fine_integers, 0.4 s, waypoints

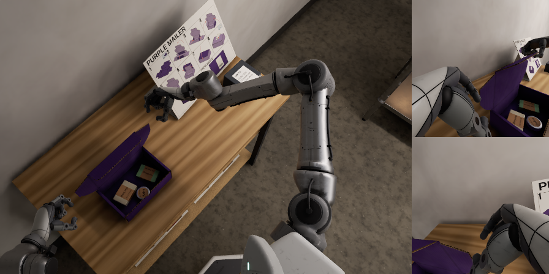R 699 -226 206, 0 77 -64, 100 1 1, 17, tips 16 27 122, 17 74 124, 7 47 80, -11 43 71. L 639 180 191, -14 -59 -80, -87 45 -18, 17, tips 16 -27 122, 18 -74 124, 7 -47 80, -11 -43 71. Base. Camera 170 115 1303, 27 -33 -90, -74 -67 2
69853,-22604,20612,-16886,-17169,-7959,1730,1581,2715,12239,1731,7419,12372,652,4711,8009,-1056,4332,7140,63927,18038,19063,13013,-22801,6526,1736,1586,-2730,12206,1771,-7431,12404,671,-4740,8038,-1077,-4325,7128,0,0,0

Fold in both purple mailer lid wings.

69860,-22698,20529,-16973,-17187,-7955,1797,1546,2673,12225,1712,7409,12367,682,4686,7961,-1059,4358,7108,66751,17885,20563,15493,-19599,7414,1793,1625,-2658,12218,1768,-7362,12347,668,-4740,8029,-1075,-4325,7138,0,12,3
